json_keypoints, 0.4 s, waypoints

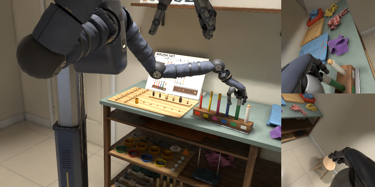R 316 -469 582, 0 0 -100, 100 0 0, 96, tips 15 -12 123, 21 106 124, 4 106 125, -13 107 122, -28 104 102. L 685 285 148, 8 0 -100, -100 5 -8, 31, tips 15 -15 124, 15 -79 125, 6 -43 76, -10 -40 66, -21 -39 59. Base. Camera 282 -1073 643, -7 94 -33, 100 9 3
{"right": {"points": [316.0, -469.3, 701.5, 257.9, -468.9, 581.6, 373.9, -469.1, 581.4], "thumb": [14.9, -12.0, 123.1], "index": [21.1, 105.6, 124.2], "middle": [3.9, 106.3, 125.3], "ring": [-12.6, 106.7, 121.6], "little": [-28.2, 104.3, 102.2]}, "left": {"points": [675.5, 285.2, 267.1, 659.9, 286.3, 145.4, 711.0, 283.8, 149.6], "thumb": [15.1, -14.6, 124.2], "index": [14.7, -78.7, 125.1], "middle": [6.0, -43.2, 76.5], "ring": [-10.1, -40.1, 65.9], "little": [-21.2, -39.2, 59.3]}, "base": [0.0, 0.0, 0.000]}

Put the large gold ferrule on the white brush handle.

{"right": {"points": [315.5, -469.7, 701.7, 257.5, -468.5, 581.7, 373.5, -470.3, 581.7]}, "left": {"points": [679.8, 289.4, 306.1, 663.2, 290.1, 184.6, 713.1, 287.7, 188.1], "thumb": [15.2, -16.5, 124.2], "index": [14.7, -76.6, 125.1], "middle": [5.9, -43.4, 74.7], "ring": [-10.3, -40.8, 65.0], "little": [-21.4, -39.7, 58.9]}, "base": [0.0, 0.1, 0.000]}
